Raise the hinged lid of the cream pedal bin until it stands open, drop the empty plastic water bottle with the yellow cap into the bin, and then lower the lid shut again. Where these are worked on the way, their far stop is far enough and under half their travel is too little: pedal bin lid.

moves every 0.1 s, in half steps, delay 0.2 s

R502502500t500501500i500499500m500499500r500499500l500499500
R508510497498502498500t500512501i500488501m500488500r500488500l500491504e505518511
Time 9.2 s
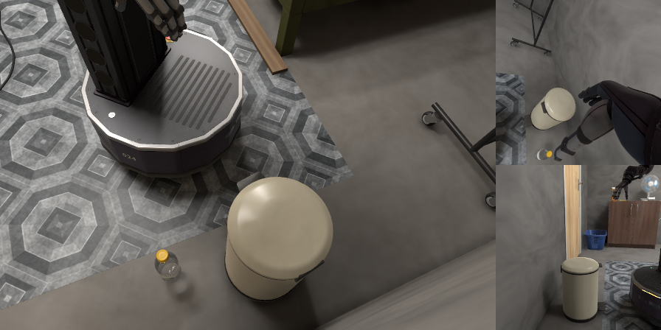C561 R472589363500600500593500462081t513490603i518589604m503590605r489590602l476588586e386529379

R517524494497502495500t500512501i500486501e510542526
R532544486493506491500t500514500i500487500m500488500r500489500l500492504e523568538
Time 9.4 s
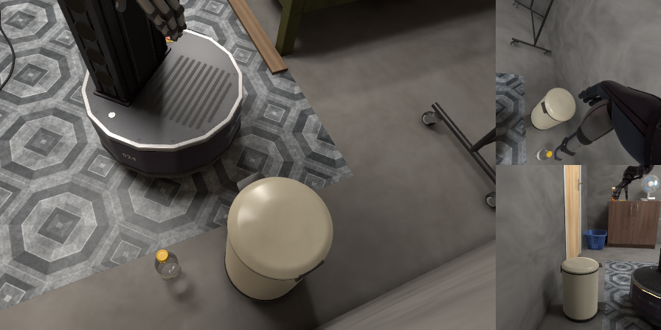C561 R472590363500600500593500463081t513491604i518587605m503589605r489589602l477586586e386529379

R545562480490508486500t500505500i500499500m500497500r500494500l501493503e536582542
R558576474486510482500t500514500i500493500m500495500r500492500l501493502
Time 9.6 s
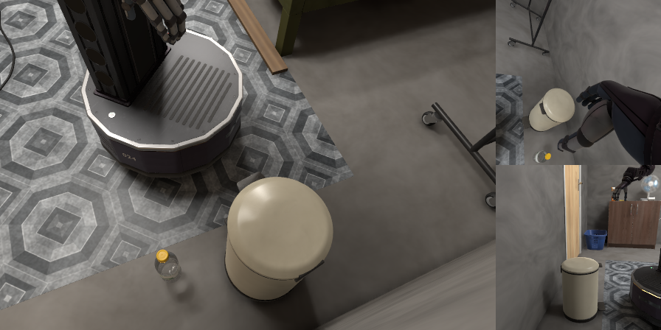C561 R474592362502600499592497462064t513501604i518576605m503579605r489579602l476580589e387533381

R565584473485512480500t500504500i500496500m500495500r500495500
R568586473483512475500m500495500r500497500
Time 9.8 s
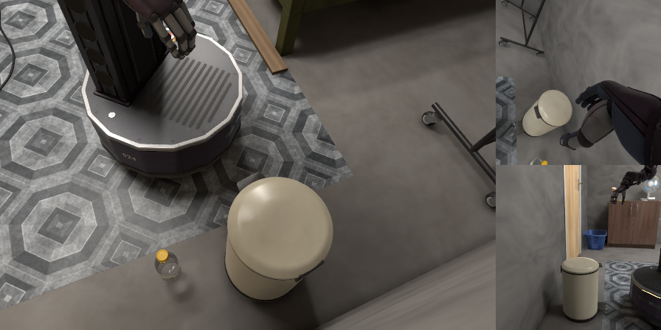C561 R479599359507600495591491459058t513505604i518575605m503576605r490575602l477576591e390541385

R570586474482512473500t500508499i500496500
R568580477480510471500t500499500i500499500m500498500
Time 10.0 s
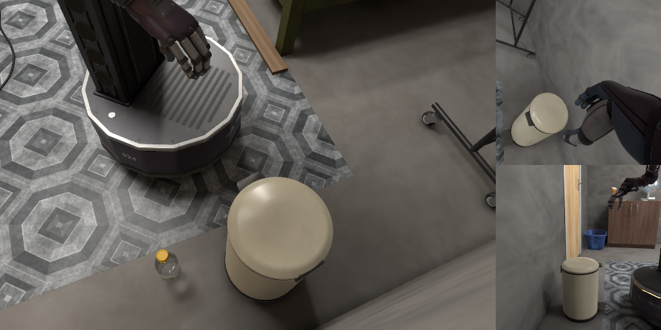C561 R486607356514598489588482456048t513511605i518570605m503572605r490571602l477572592e396550390

R567574483478508469500i500501500
R560560490479506467500
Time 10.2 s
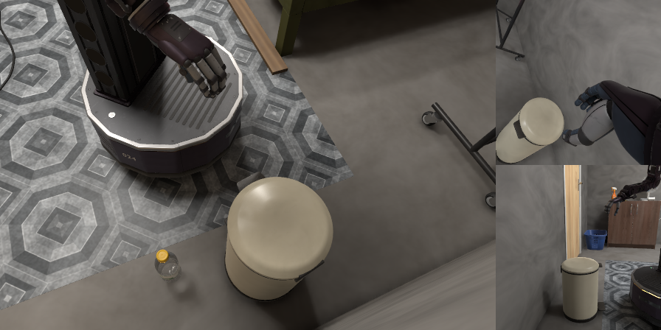C561 R493615353523596483584471454043t513514604i518568605m503571605r490571602l477572592e403559396

R551544497479504467500i500501500
R540524506479502467500
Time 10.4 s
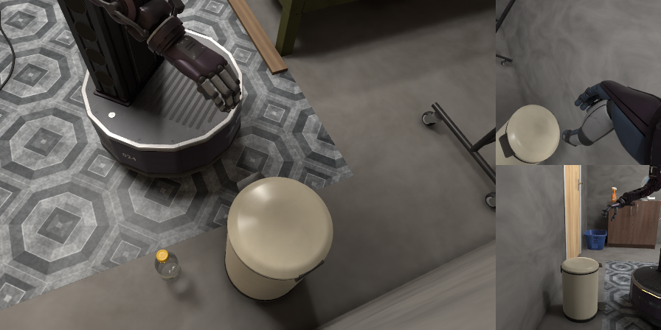C561 R500622352533591475579459454047t513511604i518569605m503570605r490571602l477572592e411565401

R528504514479498467500
R515482522481494467500
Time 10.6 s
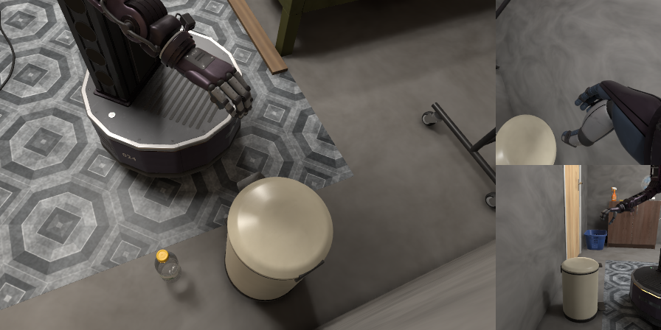C561 R505626351543585469573447457048t513510604i518570605m503570605r490571602l477572592e419569405

R504462531481492467500
R493446537482490471500
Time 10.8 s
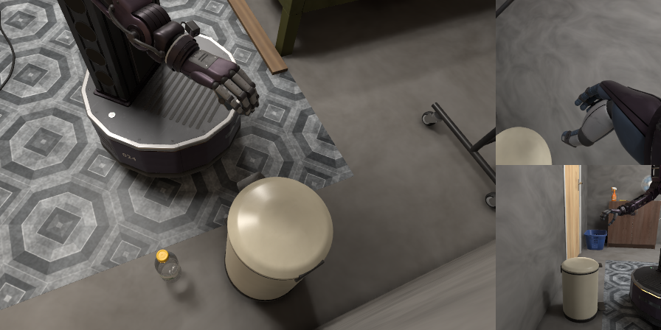C561 R509624353555575462565433463048t513509604i518570605m503570605r490571602l477572592e423571409

R486438540484488473500
R485442534487488480500
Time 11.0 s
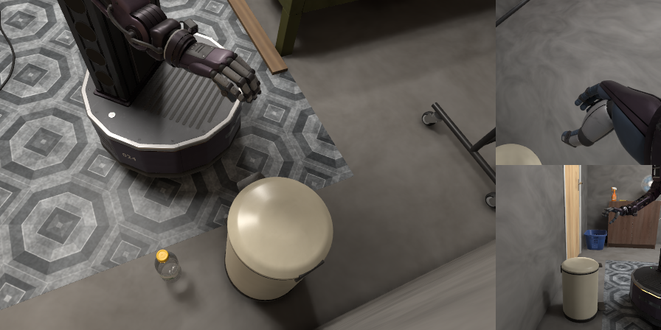C561 R508620356562568460560427468048t513509604i518570605m503570605r490571602l477572592e423571410

R486456526490490484500
R492474515
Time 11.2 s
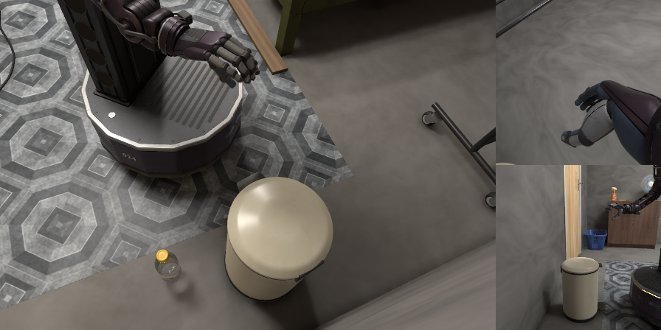C561 R507613360569560459555420475048t513509604i518570605m503570605r490571602l477572592e420570413

hold
hold
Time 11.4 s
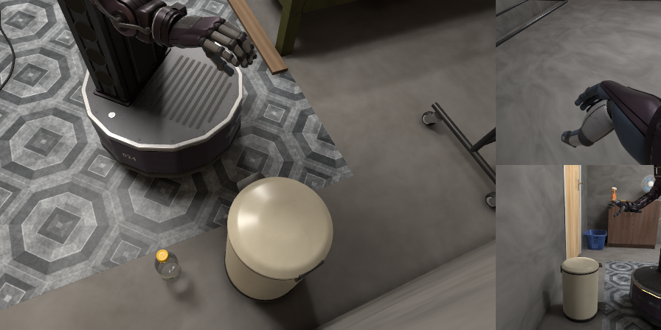C561 R506609362572556460552417479048t513509604i518570605m503570605r490571602l477572592e416568413

hold
hold
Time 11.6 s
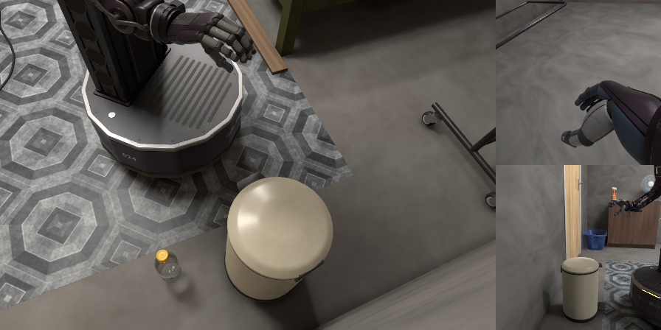C561 R506608363573556460552417479048t513509604i518570605m503570605r490571602l477572592e415567414

hold
R502504500
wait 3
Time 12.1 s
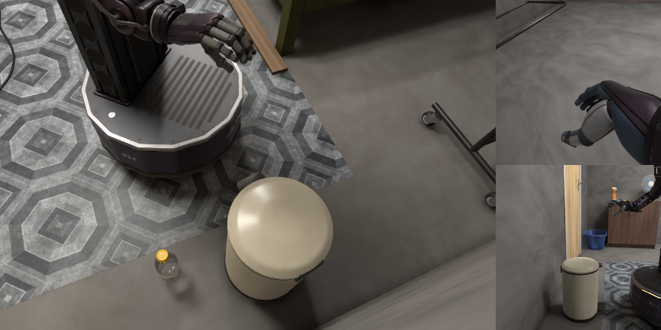C561 R506608362573556460552417479048t513509604i518570605m503570605r490571602l477572592e416567414

hold
R502508502
R502516502e500514500
R502524500e498524502
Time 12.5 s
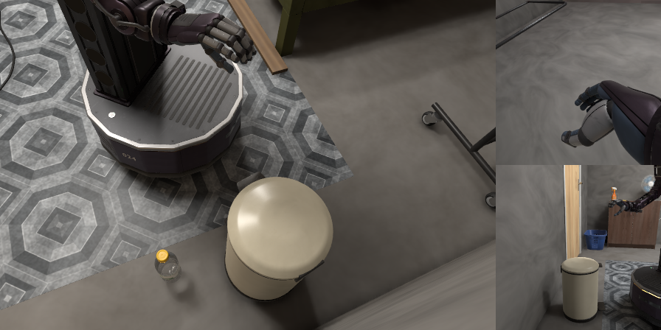C561 R506609362573556460552417479048t513509604i518570605m503570605r490571602l477572592e416567414

R500532500e498534502
R500540500e498538500
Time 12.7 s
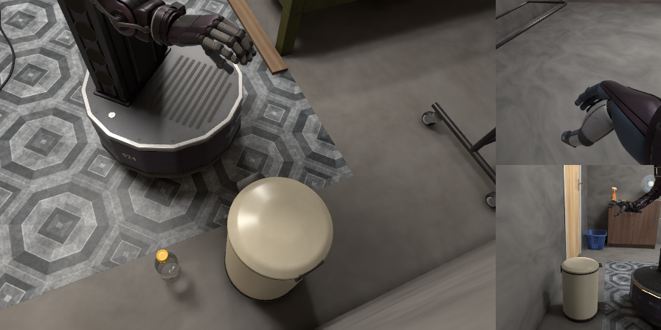C561 R506610363573556460552417479048t513509604i518570605m503570605r490571602l477572592e416568414

R500550502e500544500
R502556500e504548499
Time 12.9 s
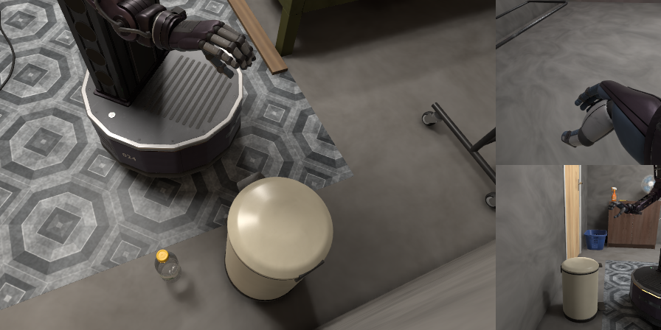C561 R506613362573556460552417479048t513509604i518570605m503570605r490571602l477572592e416571414

R502556500e504548499
R502552500e502548498
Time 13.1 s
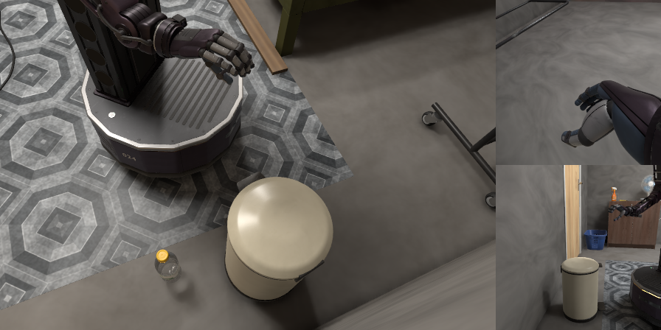C561 R506617363573556460552417479048t513509604i518570605m503570605r490571602l477572592e416576414

R500550500e500546500
R500548500e500544500
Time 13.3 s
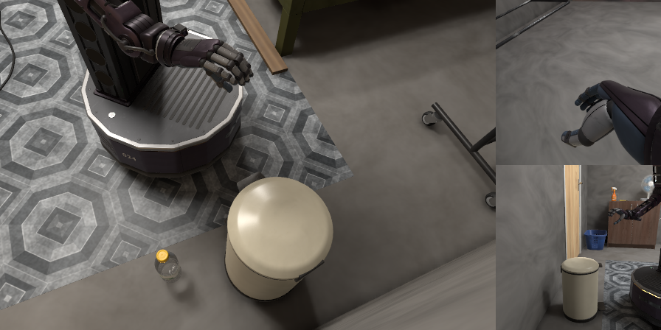C561 R506623363573556460552417479048t513509604i518570605m503570605r490571602l477572592e416581413

R500544500e500544500
R502544500e500544500
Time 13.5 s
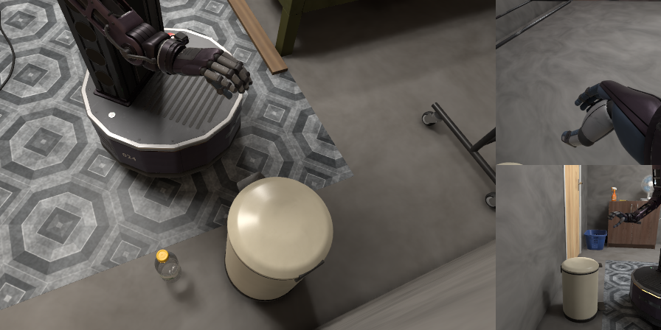C561 R506628363573556460552417479048t513509604i518570605m503570605r490571602l477572592e417585413

R502544500e498544500
R502548502e500546500
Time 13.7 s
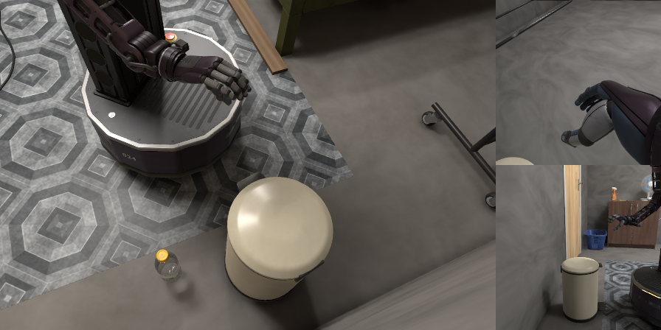C561 R506632362573556460552417479048t513509604i518570605m503570605r490571602l477572592e417590413

R500546502e498544500
R500546500e498544500
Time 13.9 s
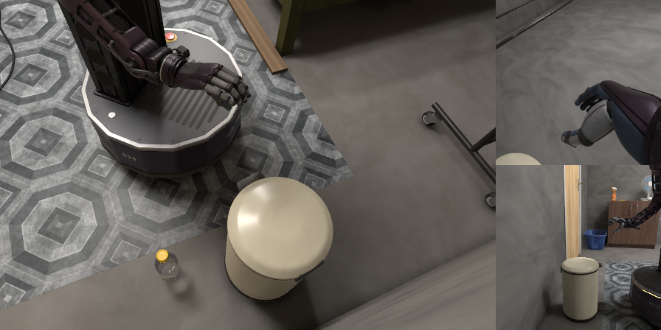C561 R506637362573556460552417479048t513509604i518570605m503570605r490571602l477572592e417594413

R500546500e500544500
R500546500e500544500
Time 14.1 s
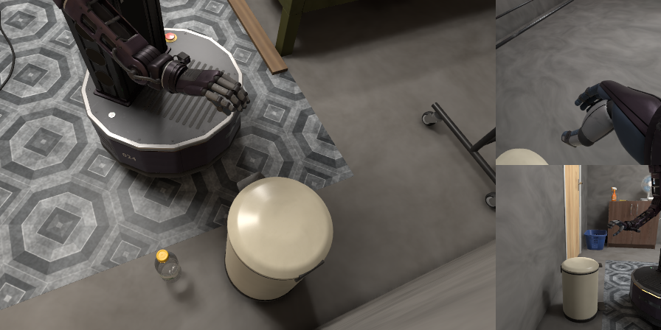C561 R506641363573556460552417479048t513509604i518570605m503570605r490571602l477572592e417599413

R500546500e500544500
R502548500e500546500
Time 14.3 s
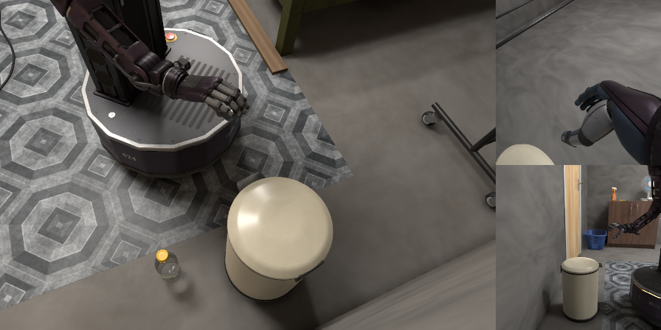C561 R506645363573556460552417479048t513509604i518570605m503570605r490571602l477572592e416603413

R502546500e500546500
R502546502e500544500
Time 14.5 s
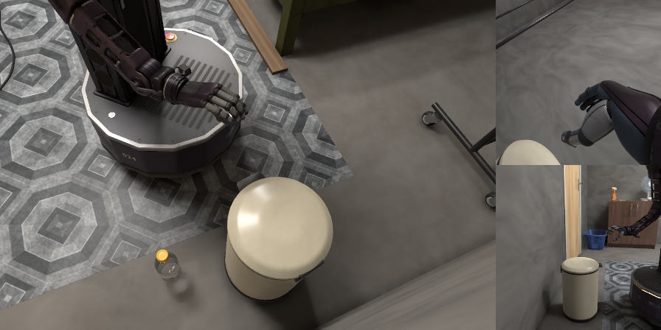C561 R506650363573556460552417479048t513509604i518570605m503570605r490571602l477572592e416607413

R500544502e498542500
R500546500e500544500
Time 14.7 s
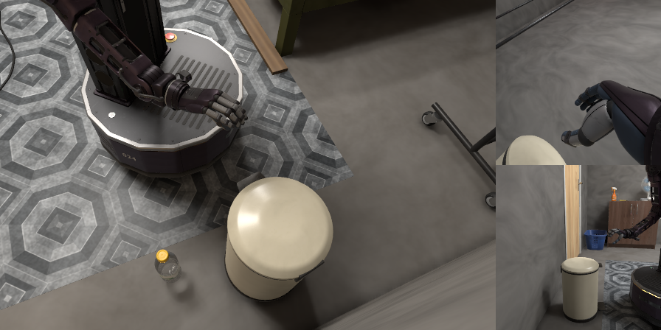C561 R506654362573556460552417479048t513509604i518570605m503570605r490571602l477572592e417612413

R500546500e500544500
R500546500e500544500
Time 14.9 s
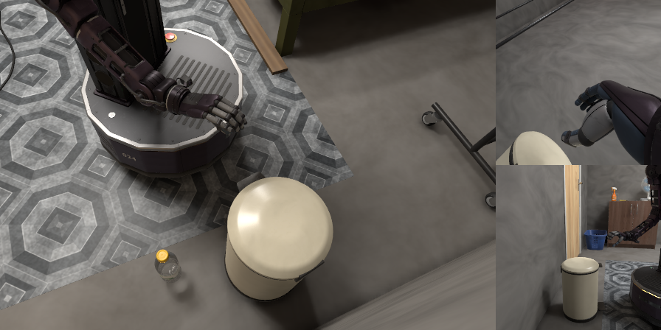C561 R506659363573556460552417479048t513509604i518570605m503570605r490571602l477572592e417616413

R500544500e498544500
R500546500e500546500
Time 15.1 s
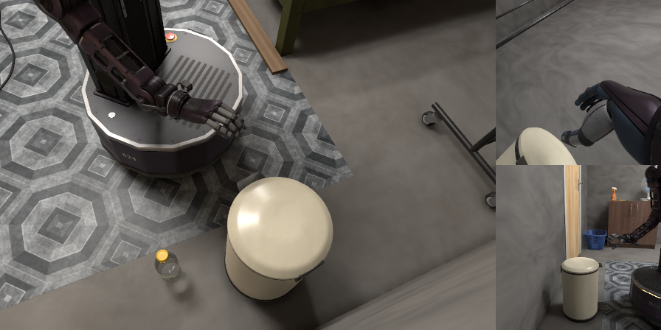C561 R506663363573556460552417479048t513509604i518570605m503570605r490571602l477572592e417621413

R500546500e500546500
R502548500e500546500
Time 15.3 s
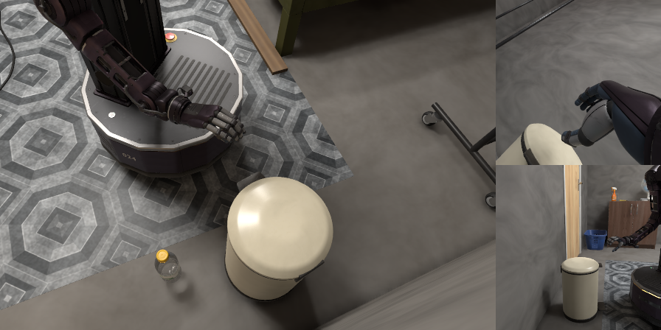C561 R506667363573556460552417479048t513509604i518570605m503570605r490571602l477572592e416625413

R502548500e500546500
R500544502e498544500
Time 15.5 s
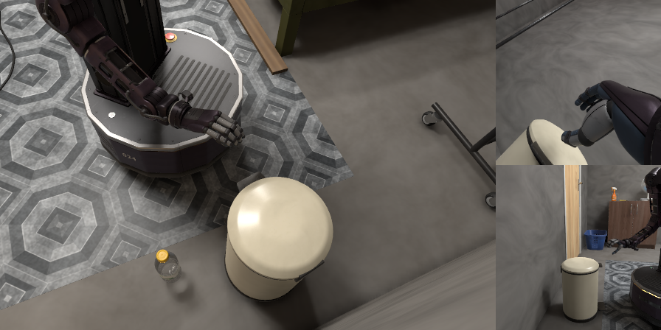C561 R506672363573556460552417479048t513509604i518570605m503570605r490571602l477572592e416630413

R500536502e496540501
R500528500e494534501
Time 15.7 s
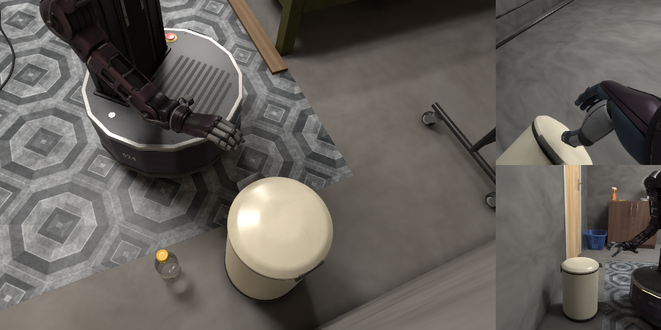C561 R506676362573556460552417479048t513509604i518570605m503570605r490571602l477572592e416634413

R500520500e496522501
R500510500e498510500
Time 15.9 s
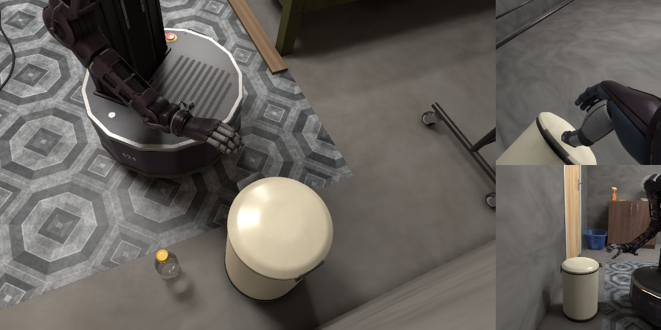C561 R506680363573556460552417479048t513509604i518570605m503570605r490571602l477572592e416638414

Re500502500
hold
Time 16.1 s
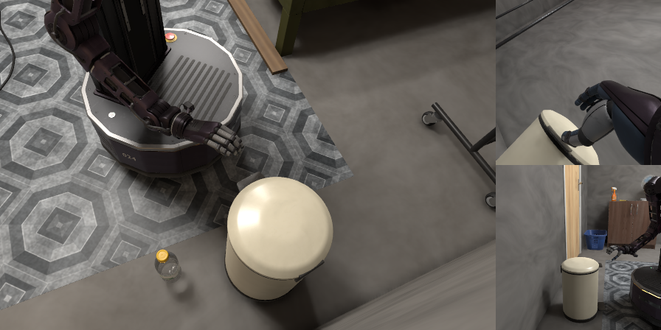C561 R506682363573556460552417479048t513509604i518570605m503570605r490571602l477572592e415641414

hold
R507520495
R516538486
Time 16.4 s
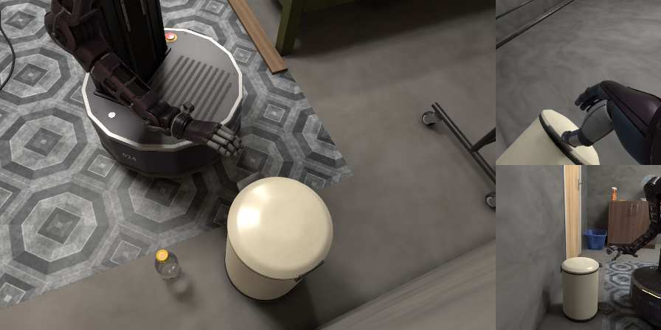C561 R506682363573556460552417479048t513509604i518570605m503570605r490571602l477572592e415641414

R530556472
R542560462
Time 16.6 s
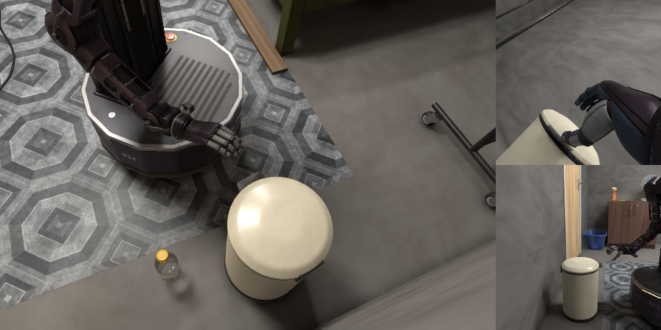C561 R506683362573556460552417479048t513509604i518570605m503570605r490571602l477572592e416642413

R547550456500498500500
R547532456
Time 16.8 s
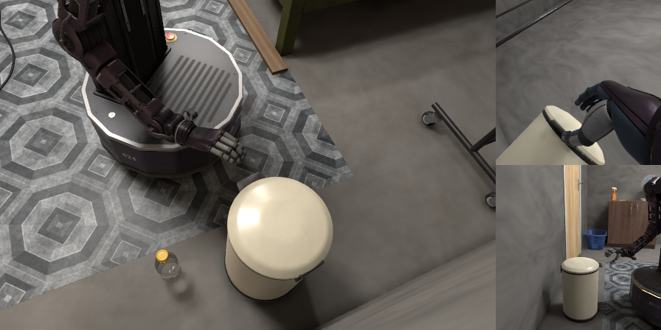C561 R509688360573555460551417479048t513509604i518570605m503570605r490571602l477572592e421644410

R538516463
R533506470
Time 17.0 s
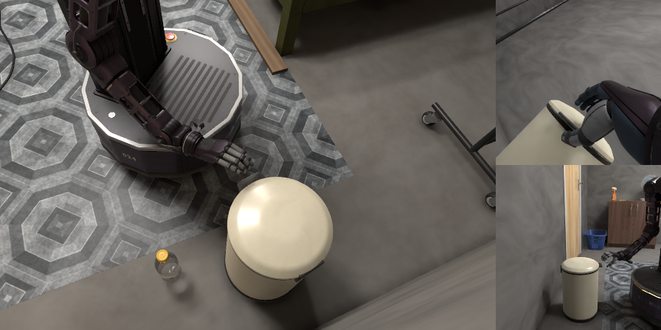C561 R514693356573555460551417479048t513509604i518570605m503570605r490571602l477572592e428647405

R525500477
R519492482
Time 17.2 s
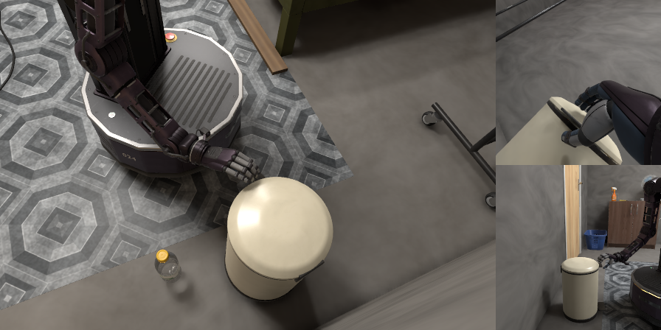C561 R518695352574555461551417479048t513509604i518570605m503570605r490571602l477572592e432648401

R509480491
R505466497
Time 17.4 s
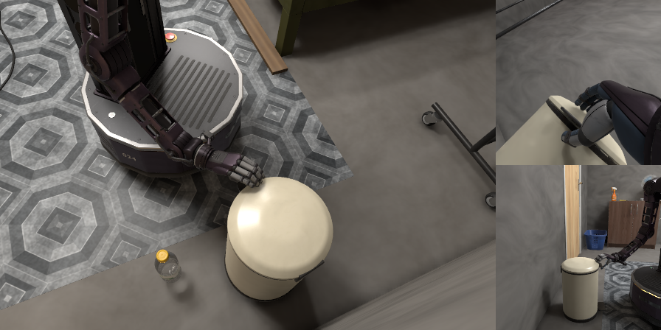C561 R520695349574555461551417480048t513509604i518570605m503570605r490571602l477572592e435649399

R502450498502502502500
R505434493506504503500
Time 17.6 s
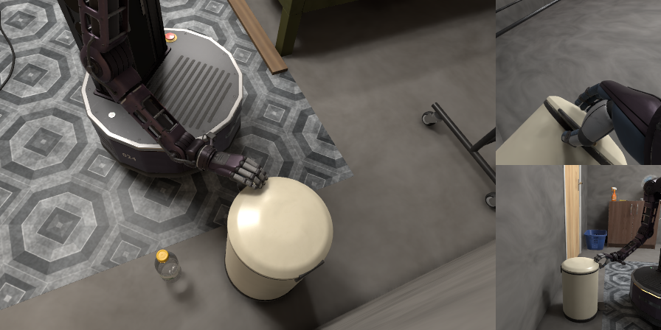C561 R522693348573555461552417479048t513509604i518570605m503570605r490571602l477572592e434649399

R510412483509506505500
R516398472513506508500
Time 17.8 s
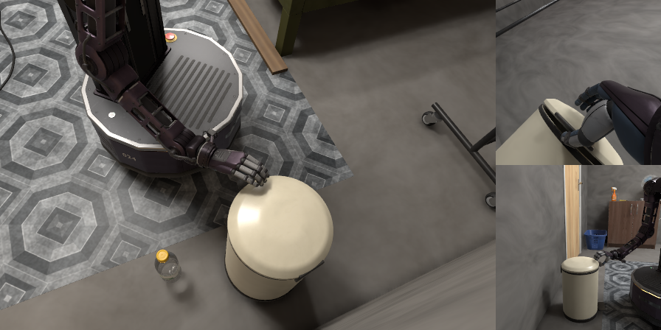C561 R522689348573556461552417479049t513508604i518570605m503570605r490571602l477572592e432648400

R524392459515506510500t499502500
R532396448517506510500t499503500
